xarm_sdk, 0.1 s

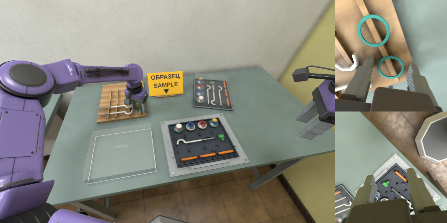R 440 -299 1110, 0 0 -100, -98 20 0, 50. L 598 273 883, 0 0 -100, -16 -99 0, 54. Base. Camera 127 17 1432, 65 15 -74, 22 -98 0
right.set_servo_cartesian([440.3, -299.2, 1109.6, 179.9, -0.1, -101.5])
right.set_gripper_position(451)
left.set_servo_cartesian([598.5, 272.9, 882.5, 179.9, -0.1, -9.2])
left.set_gripper_position(490)
base.move(0.0, 0.0, 0.0)

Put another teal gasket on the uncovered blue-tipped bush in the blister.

right.set_servo_cartesian([440.5, -299.1, 1109.5, 179.9, -0.1, -101.5])
left.set_servo_cartesian([598.7, 273.0, 882.6, 179.9, -0.1, -9.2])
left.set_gripper_position(345)
